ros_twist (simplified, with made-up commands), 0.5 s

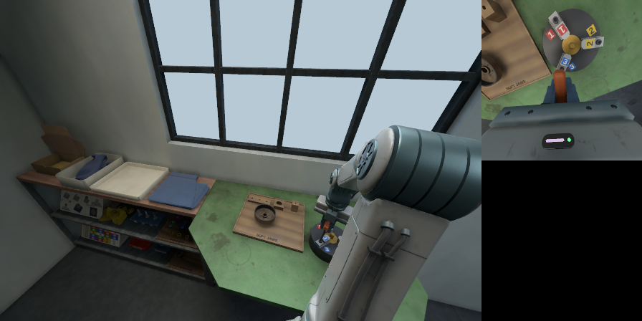R 387 -247 169, 1 0 -100, -71 -70 0, 15. Base. Camera 12 137 736, 84 -13 -53, -15 -99 0

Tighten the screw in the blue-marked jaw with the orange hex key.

twist: {linear: {x: 0.000, y: 0.000, z: -0.003}, angular: {x: 0.00, y: 0.00, z: -1.92}}
gripper: {position: 0.000}
cmd_vel: {linear: {x: 0.000, y: 0.000}, angular: {z: 0.000}}
